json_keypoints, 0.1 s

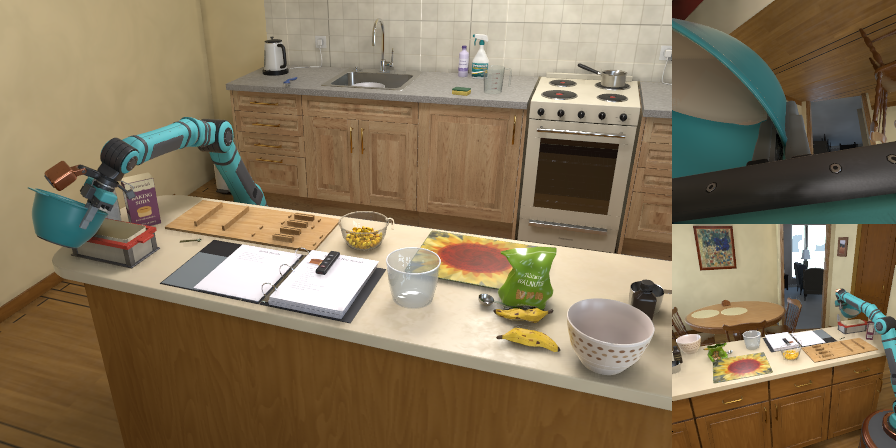R 1004 108 1089, 54 -30 -79, 28 95 -16, 5. Base. Camera 2029 1582 1851, -77 -47 -44, -50 86 -4
{"arm": {"points": [939.4, 144.1, 1183.5, 1000.9, 96.6, 1091.2, 1007.9, 120.0, 1087.2]}, "base": [0.0, 0.0, 0.000]}

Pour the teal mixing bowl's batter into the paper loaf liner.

{"arm": {"points": [926.1, 148.7, 1178.1, 995.6, 99.6, 1092.9, 1001.6, 118.5, 1089.2]}, "base": [0.1, -0.1, 0.000]}
